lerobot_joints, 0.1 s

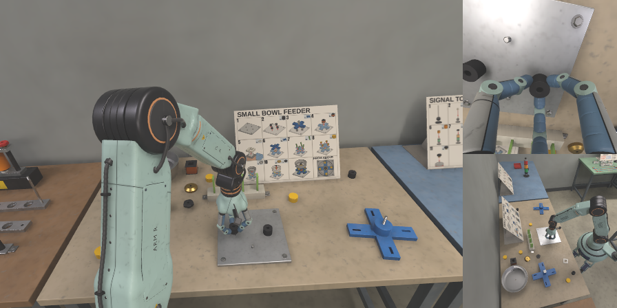R joints 48 14 118 12 41 -102, 255 -308 47, -1 -1 -100, 71 71 -1, 24, tips 0 -20 146, 17 10 146, -18 10 146. Torso joints 160. Base. Camera -303 -66 718, 77 -34 -54, -44 -90 -5
{"j1.pos": 48.5, "j2.pos": 14.3, "j3.pos": 118.2, "j4.pos": 11.8, "j5.pos": 40.8, "j6.pos": -102.0, "grip.pos": 17, "thumb_x.pos": 0.0, "thumb_y.pos": -20.0, "thumb_z.pos": 145.9, "index_x.pos": 16.7, "index_y.pos": 9.8, "index_z.pos": 146.1, "middle_x.pos": -17.6, "middle_y.pos": 9.6, "middle_z.pos": 145.7, "t1.pos": 160.3, "forward.pos": 0.0, "left.pos": 0.0, "turn_left.pos": 0.0}

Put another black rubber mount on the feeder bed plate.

{"j1.pos": 48.2, "j2.pos": 15.2, "j3.pos": 118.4, "j4.pos": 11.8, "j5.pos": 39.7, "j6.pos": -101.9, "grip.pos": 6, "thumb_x.pos": 0.0, "thumb_y.pos": -7.6, "thumb_z.pos": 140.7, "index_x.pos": 1.6, "index_y.pos": -0.1, "index_z.pos": 138.0, "middle_x.pos": -2.3, "middle_y.pos": 1.4, "middle_z.pos": 138.4, "t1.pos": 160.3, "forward.pos": 0.0, "left.pos": 0.0, "turn_left.pos": 0.0}
